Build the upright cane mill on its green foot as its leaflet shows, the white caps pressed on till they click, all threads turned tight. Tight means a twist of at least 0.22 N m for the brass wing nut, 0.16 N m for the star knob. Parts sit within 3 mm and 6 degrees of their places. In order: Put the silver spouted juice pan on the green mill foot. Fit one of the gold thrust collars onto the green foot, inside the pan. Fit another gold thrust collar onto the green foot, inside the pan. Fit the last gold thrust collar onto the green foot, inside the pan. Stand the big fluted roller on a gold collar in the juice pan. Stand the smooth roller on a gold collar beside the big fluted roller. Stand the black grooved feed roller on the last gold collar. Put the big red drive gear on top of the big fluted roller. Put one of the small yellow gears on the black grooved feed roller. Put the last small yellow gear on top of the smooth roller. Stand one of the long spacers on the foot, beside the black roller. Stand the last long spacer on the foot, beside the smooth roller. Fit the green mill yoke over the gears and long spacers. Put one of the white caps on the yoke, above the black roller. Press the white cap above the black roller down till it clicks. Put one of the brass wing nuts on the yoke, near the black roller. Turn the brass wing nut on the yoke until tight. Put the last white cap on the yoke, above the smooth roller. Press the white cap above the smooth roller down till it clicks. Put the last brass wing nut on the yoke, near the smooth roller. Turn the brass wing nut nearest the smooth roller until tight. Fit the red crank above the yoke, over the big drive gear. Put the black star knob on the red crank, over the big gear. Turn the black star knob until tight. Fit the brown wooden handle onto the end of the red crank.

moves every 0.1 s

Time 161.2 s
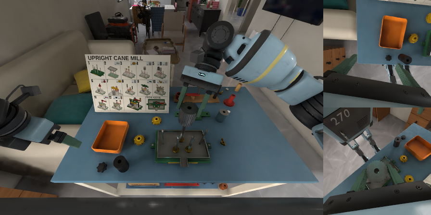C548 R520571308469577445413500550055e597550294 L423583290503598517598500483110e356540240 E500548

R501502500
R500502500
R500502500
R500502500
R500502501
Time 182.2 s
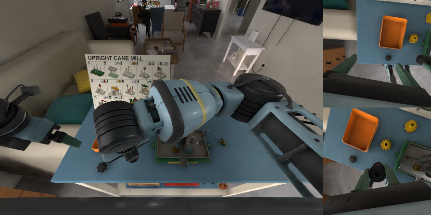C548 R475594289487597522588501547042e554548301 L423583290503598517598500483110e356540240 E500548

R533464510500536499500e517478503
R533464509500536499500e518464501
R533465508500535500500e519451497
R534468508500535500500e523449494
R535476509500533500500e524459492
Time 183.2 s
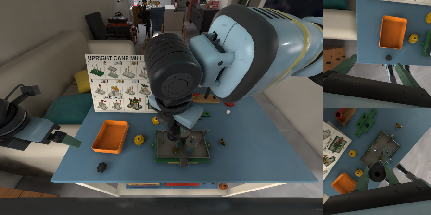C548 R513575299516597519576500435042e579519297 L423583289503598517598500483110e356540240 E500548

R516504503500512500500e513500497
R506503502500505499500e503500499
R501501501
R499500499500500500500
hold
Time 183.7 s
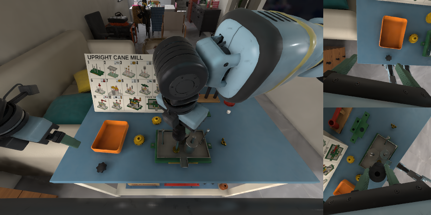C548 R516576299518597517571500429042e583519296 L423582289503598517598500483110e356540240 E500548

hold
R500498500
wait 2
R500498500
R501500500
R502502501501500499500
R501503501
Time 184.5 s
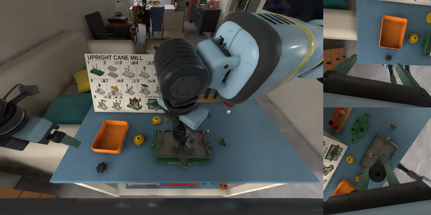C548 R516577299518597518571500429042e583519296 L423582289503598517598500483110e356540240 E500548

R500503500
R500503500
R500503500
R500503499
R500503499
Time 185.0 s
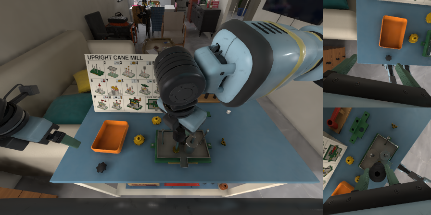C548 R516580300519597518571500429042e583520296 L423582289503598517598500483110e356540240 E500548

R500503500
R500503500
hold
R500499499
hold
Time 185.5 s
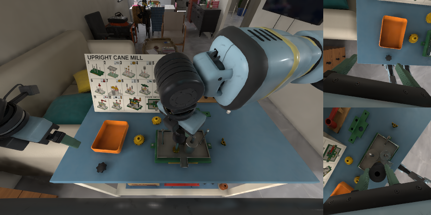C548 R516582300519597518571500429042e583522297 L423582289503598517598500483110e356540240 E500548

hold
R499505500
R499513500
R500522500
R500527500
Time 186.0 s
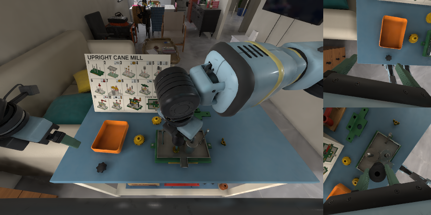C548 R516589300519597518571500429042e582525298 L423582289503598517598500483110e356540240 E500548

R500530500
R499529500e497514503
R499527500501500500500e496512502
R499523500e497513502
R500516500e500510502
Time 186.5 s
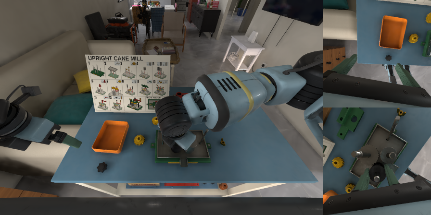C548 R516606300519596519571500429041e580534300 L423583289503598517598500483110e356540240 E500548

R499508500500500501490e501505501
R499501500500500501490e501501500
R499498500500500500490e501499500
Re499499500
hold
hold
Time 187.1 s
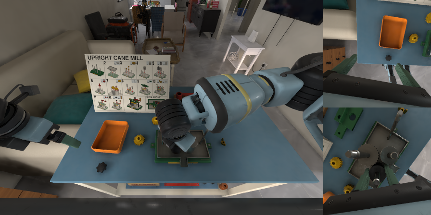C548 R516607300519596519571500429041e580536300 L423582289503598517598500483110e356540240 E500548

hold
R500500500500500500512
hold
hold
hold
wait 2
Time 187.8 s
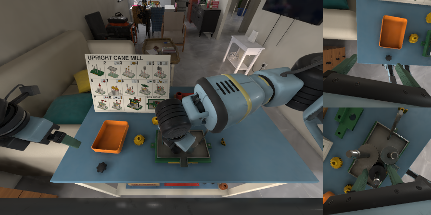C548 R516607300519596519571500429053e580536300 L423582289503598517598500483110e356540240 E500548

R500493499
R500485500
R500474500
R500464500
R500458500e504474495
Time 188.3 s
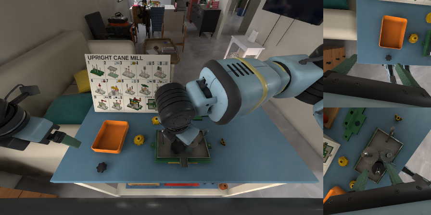C548 R516593300519596519571500429053e582530299 L423582289503598517598500483110e356540240 E500548

R501458501500499500497e505474494
R503464507500498500500e507478494
R507473514500498500500
R513484526500498500500
R518495536500498500496
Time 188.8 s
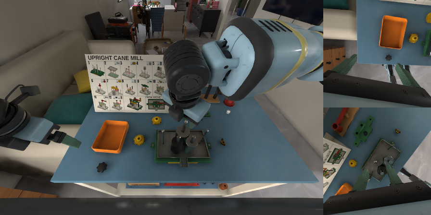C548 R520579308518596519573500432046e587521296 L423583289503598517598500483110e356540240 E500548

R520499540500498500500
R520500542500497500500
R520500541500497500500
R522500540500497500497e512504496
R528500535e516500493
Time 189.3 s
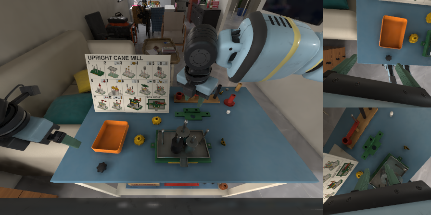C548 R532579330517597519576500436043e595524293 L423583289503598517598500483110e356540240 E500548

R533500528501498500500
R538500520501497500500
R543500515501497500500
R545499514501498500500
R545500514500498500497
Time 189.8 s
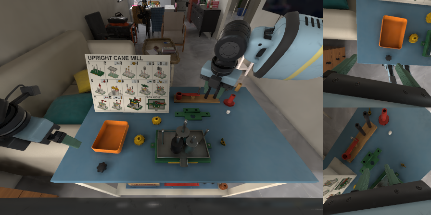C548 R554579340516597521579500439043e608527287 L423583289503598517598500483110e356540240 E500548

R543501514500497500497e523504484
R540503515500497500500e520503485
R537508518500498500500e513504490
R534514521500498500500
R531518524501498500500
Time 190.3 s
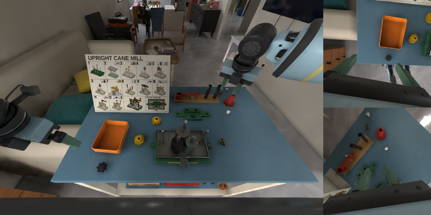C548 R575584350514597521582500443040e618530280 L423583290503598517598500483110e356540240 E500548

R531523525500498500500
R531521527500497500500
R531521527501497500500
R530522527501498500500
R530522527500498500500
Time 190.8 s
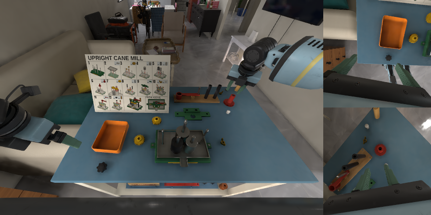C548 R592596365513597521585500447040e617537282 L423583290503598517598500483110e356540240 E500548

R530522526500498500500
R528520524501498500500e489509509
R521515519501498499500
R513509513
R506505506
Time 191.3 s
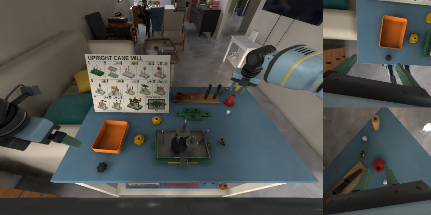C548 R604604374513597522586500450040e611542287 L423583289503598517598500483110e356540240 E500548

hold
hold
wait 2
R500504500
R500509499500499501500
R500516499
